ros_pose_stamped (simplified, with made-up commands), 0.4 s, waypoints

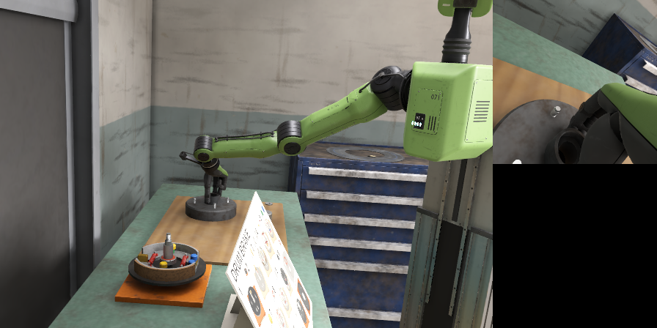R 377 -651 888, -1 0 -100, -83 -56 1, 42, tips 15 7 124, 23 64 126, 7 63 126, -10 43 55. Base. Camera 1133 757 1380, -52 -83 -22, -85 52 6
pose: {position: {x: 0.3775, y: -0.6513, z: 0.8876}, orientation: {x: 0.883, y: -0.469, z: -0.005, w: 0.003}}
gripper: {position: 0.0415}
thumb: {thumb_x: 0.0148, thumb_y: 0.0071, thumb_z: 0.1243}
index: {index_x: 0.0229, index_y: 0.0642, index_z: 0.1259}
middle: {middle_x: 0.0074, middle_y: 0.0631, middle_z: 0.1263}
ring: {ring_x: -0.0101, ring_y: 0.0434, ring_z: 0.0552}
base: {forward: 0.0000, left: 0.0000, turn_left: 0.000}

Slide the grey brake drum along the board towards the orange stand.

pose: {position: {x: 0.3776, y: -0.6531, z: 0.8931}, orientation: {x: 0.883, y: -0.470, z: -0.003, w: 0.005}}
gripper: {position: 0.0268}
thumb: {thumb_x: 0.0184, thumb_y: 0.0505, thumb_z: 0.1141}
index: {index_x: 0.0203, index_y: 0.0436, index_z: 0.1182}
middle: {middle_x: 0.0054, middle_y: 0.0440, middle_z: 0.1167}
ring: {ring_x: -0.0100, ring_y: 0.0428, ring_z: 0.0555}
